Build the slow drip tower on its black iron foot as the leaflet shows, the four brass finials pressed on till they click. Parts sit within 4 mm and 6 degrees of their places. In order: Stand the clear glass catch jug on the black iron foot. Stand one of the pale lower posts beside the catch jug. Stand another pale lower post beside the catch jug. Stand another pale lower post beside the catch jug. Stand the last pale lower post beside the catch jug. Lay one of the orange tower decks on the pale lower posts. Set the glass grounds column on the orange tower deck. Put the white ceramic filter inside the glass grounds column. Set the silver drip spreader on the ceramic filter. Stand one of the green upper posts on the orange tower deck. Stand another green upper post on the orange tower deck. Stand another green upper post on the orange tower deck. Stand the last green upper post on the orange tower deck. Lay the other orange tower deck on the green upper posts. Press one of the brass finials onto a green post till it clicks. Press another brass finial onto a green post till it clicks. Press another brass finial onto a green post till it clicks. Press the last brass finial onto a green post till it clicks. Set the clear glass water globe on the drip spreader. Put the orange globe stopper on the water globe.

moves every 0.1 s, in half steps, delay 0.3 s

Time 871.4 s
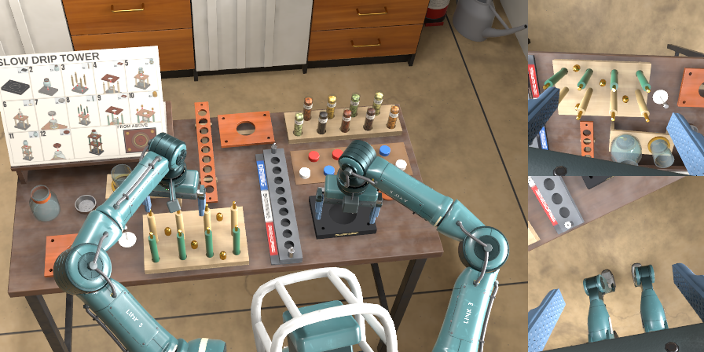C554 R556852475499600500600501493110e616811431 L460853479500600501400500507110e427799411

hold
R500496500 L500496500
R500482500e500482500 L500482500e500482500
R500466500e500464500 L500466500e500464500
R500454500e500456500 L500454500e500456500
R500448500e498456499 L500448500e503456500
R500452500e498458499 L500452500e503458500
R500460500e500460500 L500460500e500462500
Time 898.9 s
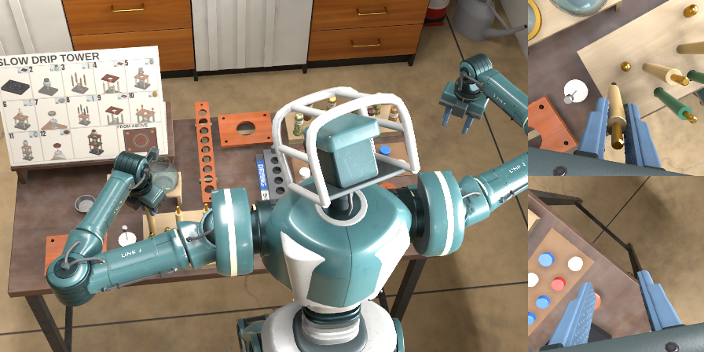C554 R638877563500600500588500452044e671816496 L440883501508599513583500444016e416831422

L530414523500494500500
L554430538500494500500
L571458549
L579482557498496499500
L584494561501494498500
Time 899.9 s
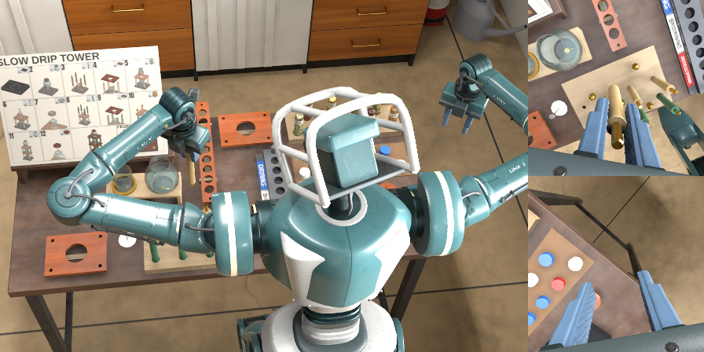C554 R638877563500600500588500452044e671816496 L471855522507599513588500453016e414811463

L584502561
L584502561500496500500e561470589
L585502559501496498500e569470582
L586506555501496498500e571482576
L589520542501494498500
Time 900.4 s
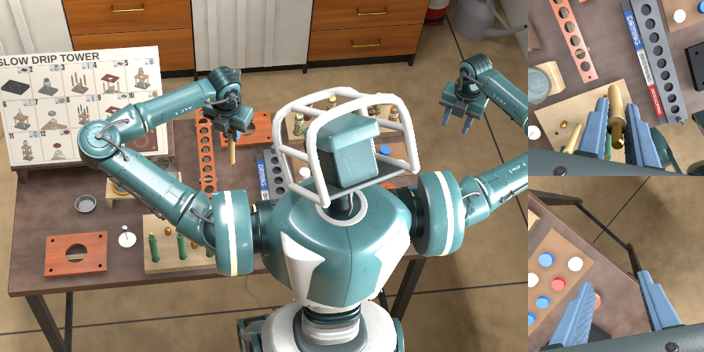C554 R638876563500600500588500452044e671816496 L495856538506599513590500456016e429802490

L590536530501494498500
L584550511502494501500
L579562495
L574568481501496498500
L569572475500494497500
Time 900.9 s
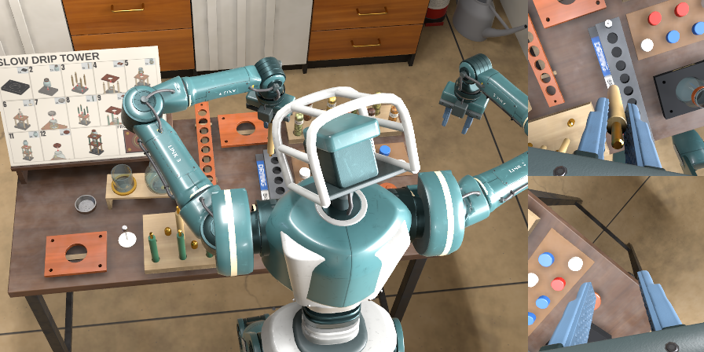C554 R638877563500600500588500452044e671816496 L518861547506599513592500461016e445800506

L567574471
L567572471500496500500
L562566474500496500500
L552558477500496500500
L538540483e540516513
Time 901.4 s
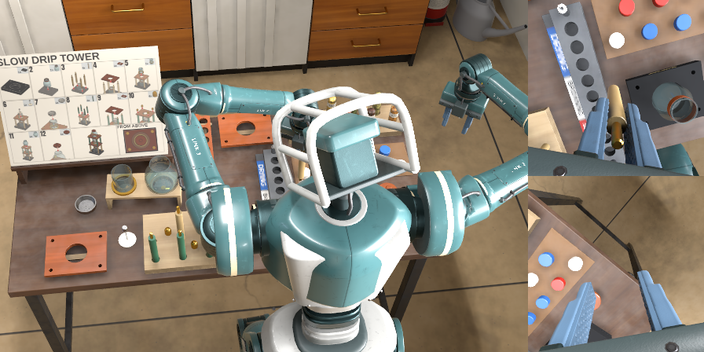C554 R638877563500600500588500452044e671816496 L540883540505599514594500465016e466809519

L523524490
L511510496
hold
hold
hold
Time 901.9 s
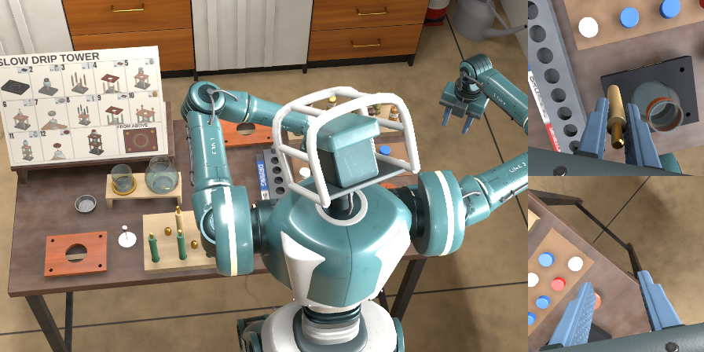C554 R638877563500600500588500452044e671816496 L549893536505599514594500467016e476814522

L498502499503500500500
L500506497
hold
hold
hold
L499504502
